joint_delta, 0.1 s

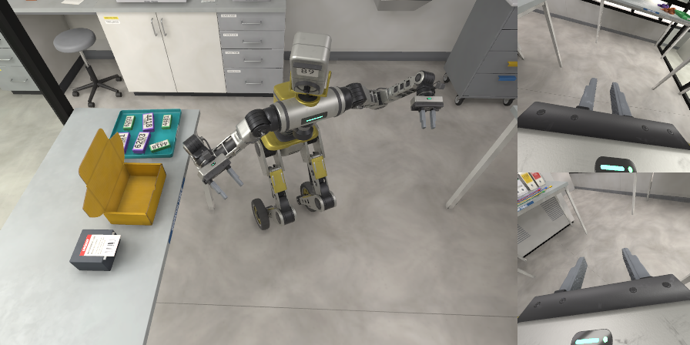R joints -11 45 75 127 -79 96 -15, 305 -419 139, 82 38 -42, 42 -91 0, 65. L joints -30 48 81 128 107 -82 -19, 306 418 139, 82 -38 -42, -42 -91 -1, 26. Torso joints 268. Base. Camera 951 -552 1049, -59 21 -78, 37 93 -2

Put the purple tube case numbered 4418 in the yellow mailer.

R500501501500501501501500 L500501499500499501500500 B528498441
